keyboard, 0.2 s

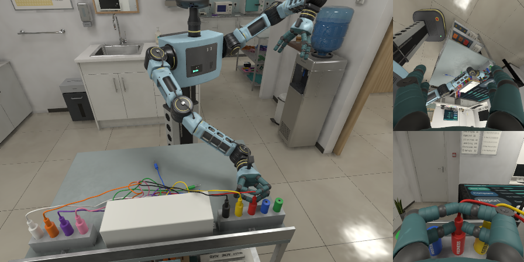R 190 594 453, 8 3 -100, -100 -4 -8, 0, tips 19 -4 106, 19 5 107, -19 11 107, -19 -11 107. L 409 268 980, -33 91 -23, 57 0 -82, 112, tips 19 66 131, 19 -66 131, -19 -66 131, -19 66 131. Base. Camera 734, 0 57 82, 100 1 0

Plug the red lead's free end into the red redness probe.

-
